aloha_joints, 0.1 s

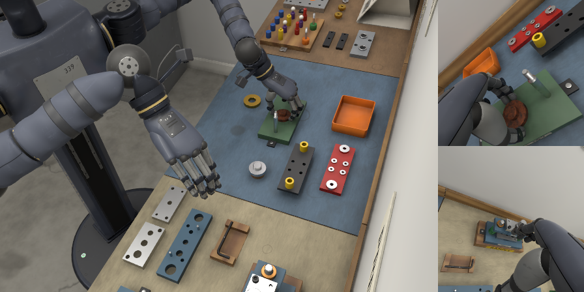R joints 103 10 -75 85 -115 97 -110, 572 36 313, 0 0 -100, 100 0 0, 96, tips 15 -12 123, 21 106 124, 4 106 125, -13 107 122, -28 104 102. L joints 88 99 -110 122 42 -50 66, 417 473 35, 2 1 -100, -92 -38 -2, 46, tips 14 -16 125, 24 -76 125, 6 -77 126, -10 -40 66, -21 -39 59. Torso joints 713. Camera 1002 -218 915, -54 40 -74, 68 73 -10
[1.544, 1.725, -1.913, 2.136, 0.739, -0.881, 1.148, 0.47, 0.014, -0.016, 0.125, 0.024, -0.076, 0.125, 0.006, -0.077, 0.126, -0.010, -0.040, 0.066, -0.021, -0.039, 0.059, 1.794, 0.173, -1.317, 1.479, -2.005, 1.694, -1.916, 1.00, 0.015, -0.012, 0.123, 0.021, 0.106, 0.124, 0.004, 0.106, 0.125, -0.013, 0.107, 0.122, -0.028, 0.104, 0.102, 0.713]

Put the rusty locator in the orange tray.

[1.541, 1.724, -1.919, 2.133, 0.727, -0.874, 1.156, 0.30, 0.016, -0.030, 0.123, 0.023, -0.070, 0.124, 0.006, -0.071, 0.124, -0.010, -0.040, 0.064, -0.021, -0.040, 0.058, 1.794, 0.170, -1.318, 1.474, -2.005, 1.693, -1.919, 1.00, 0.015, -0.012, 0.123, 0.021, 0.106, 0.124, 0.004, 0.106, 0.125, -0.013, 0.107, 0.122, -0.028, 0.104, 0.102, 0.712]
